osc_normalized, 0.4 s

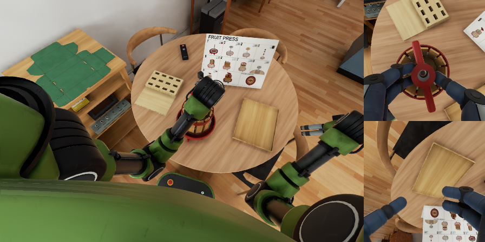R 491 -441 998, 30 13 -95, -38 92 1, 52, tips 0 -35 132, 12 34 133, -12 34 133. L 492 49 1028, 26 33 -91, 77 -63 -1, 25, tips 0 21 144, 12 -23 146, -12 -21 146. Base. Camera 92 16 1619, 41 12 -90, 29 -96 0

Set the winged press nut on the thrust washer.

[0.000, 0.000, 0.000, 0.000, 0.000, 0.000, 0.17, 0.000, 0.000, 0.000, 0.000, 0.000, 0.000, 0.000, 0.000, 0.000, -0.002, 0.001, -0.009, 0.000, 0.000, 0.000, 0.83, 0.000, 0.000, 0.000, 0.000, 0.000, 0.000, 0.000, 0.000, 0.000, 0.000, 0.000, 0.000]
